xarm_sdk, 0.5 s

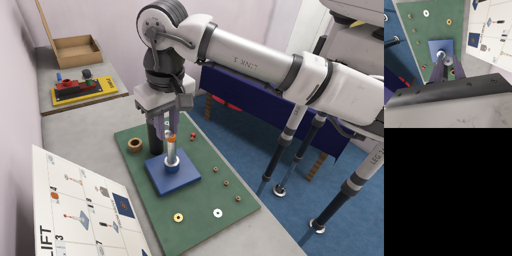R 769 -128 272, 0 -1 -100, 100 8 0, 23. Base. Camera 939 193 606, -44 -60 -67, -83 56 4
arm.set_servo_cartesian([768.9, -128.2, 271.6, 179.8, 0.4, 94.8])
arm.set_gripper_position(179)
base.move(0.0, 0.0, 0.0)

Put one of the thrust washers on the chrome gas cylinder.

arm.set_servo_cartesian([725.4, -189.0, 274.1, 180.0, 0.4, 94.8])
arm.set_gripper_position(1)
base.move(0.1, 0.0, 0.0)
